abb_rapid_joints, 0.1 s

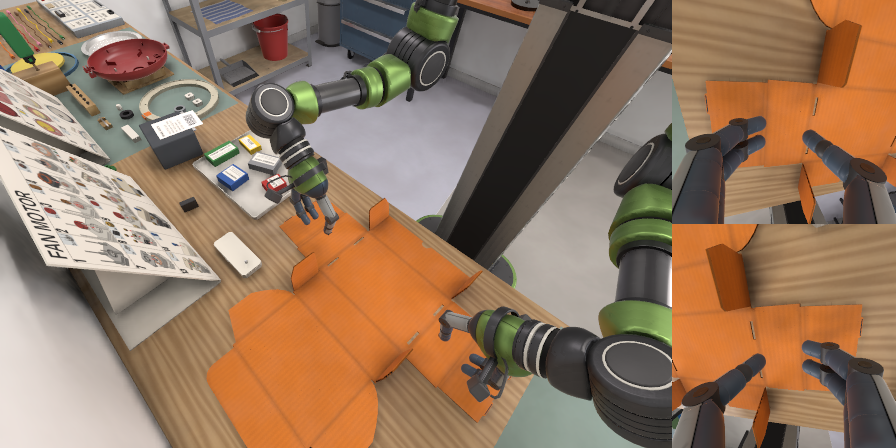R joints 9 8 89 53 -101 89, 509 -170 866, 0 22 -97, 0 -97 -22, 39, tips 0 -29 145, 12 28 147, -12 27 146. L joints 10 8 89 54 -102 89, 508 180 865, 0 -23 -97, 0 -97 23, 39, tips 0 29 145, 12 -28 147, -12 -28 147. Torso joints 692. Base. Camera 751 143 1391, -41 -43 -80, -74 68 1
T_ROB_R: MoveAbsJ [9.0,7.7,88.8,53.4,-101.1,89.5], vmax, fine, tool0;
T_ROB_R: g_MoveTo 39.0;
T_ROB_R: Set_thumb [0.0,-28.8,145.3];
T_ROB_R: Set_index [11.5,27.7,146.6];
T_ROB_R: Set_middle [-11.5,27.0,146.1];
T_ROB_L: MoveAbsJ [10.5,7.8,88.6,53.5,-102.0,88.9], vmax, fine, tool0;
T_ROB_L: g_MoveTo 39.4;
T_ROB_L: Set_thumb [0.0,28.9,145.2];
T_ROB_L: Set_index [11.5,-27.6,146.9];
T_ROB_L: Set_middle [-11.5,-27.5,146.9];
Set_torso [692.3];
Set_base [0.0,0.0,0.0];

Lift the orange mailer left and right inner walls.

T_ROB_R: MoveAbsJ [9.0,7.7,88.7,53.4,-101.1,89.5], vmax, fine, tool0;
T_ROB_R: g_MoveTo 39.5;
T_ROB_R: Set_thumb [0.0,-29.0,145.4];
T_ROB_R: Set_index [11.5,28.3,146.7];
T_ROB_R: Set_middle [-11.5,27.3,146.2];
T_ROB_L: MoveAbsJ [10.5,7.8,88.5,53.5,-102.0,88.8], vmax, fine, tool0;
T_ROB_L: g_MoveTo 42.3;
T_ROB_L: Set_thumb [0.0,30.9,146.2];
T_ROB_L: Set_index [11.5,-30.5,146.9];
T_ROB_L: Set_middle [-11.5,-30.5,146.9];
Set_base [0.0,-0.1,0.0];
